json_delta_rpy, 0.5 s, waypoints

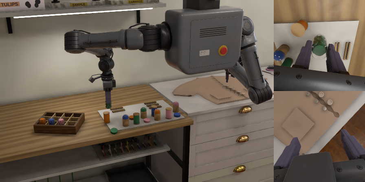R 307 -471 149, 37 -31 -88, -64 -77 0, 94. L 409 334 121, 1 0 -100, 97 -25 1, 35. Camera -1267 832 812, 87 -35 -35, -38 -92 -2

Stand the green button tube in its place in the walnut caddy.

{"right": {"position": {"x": -0.5, "y": 0.4, "z": -0.3}, "rotation": {"roll": 0.0, "pitch": 0.0, "yaw": -0.1}}, "left": {"position": {"x": -47.0, "y": 176.4, "z": 34.1}, "rotation": {"roll": 0.0, "pitch": 0.2, "yaw": 0.0}, "grip": 0.34}}
